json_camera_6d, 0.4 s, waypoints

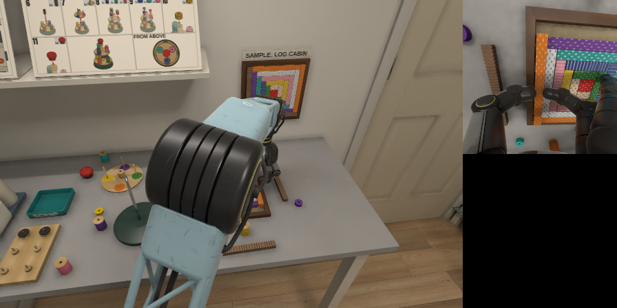R 81 97 915, -6 78 62, -99 3 -15, 10, tips 0 -19 158, 30 115 165, 0 15 160, -30 116 164. Camera 679, 1 -78 -63
{"arm": {"position": [0.081, 0.097, 0.915], "rotation": [0.136, 0.619, -0.774, -0.989, 0.035, -0.146], "gripper": 0.010, "thumb": [0.000, -0.019, 0.158], "index": [0.030, 0.115, 0.165], "middle": [0.000, 0.015, 0.160], "ring": [-0.030, 0.116, 0.164]}}

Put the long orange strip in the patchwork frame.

{"arm": {"position": [0.080, 0.099, 0.919], "rotation": [0.136, 0.609, -0.781, -0.989, 0.033, -0.146], "gripper": 0.006, "thumb": [0.000, -0.017, 0.157], "index": [0.030, 0.114, 0.165], "middle": [0.000, 0.012, 0.159], "ring": [-0.030, 0.115, 0.164]}}
